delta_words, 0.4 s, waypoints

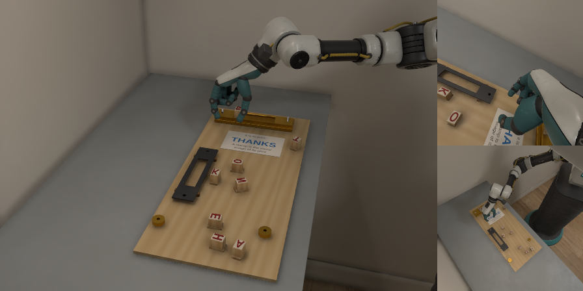R 31 552 1016, -7 97 -25, -96 0 28, 25, tips 15 19 124, 16 74 125, 6 44 74, -10 40 66, -21 40 59. Base. Camera 654, 1 53 85, 100 -1 0

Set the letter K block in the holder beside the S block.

R left 15 down 3 near 62 tipaway 4 ccw 38 tipleft 1 close 1t500500500i500500500m500500500l499500499 B500500500
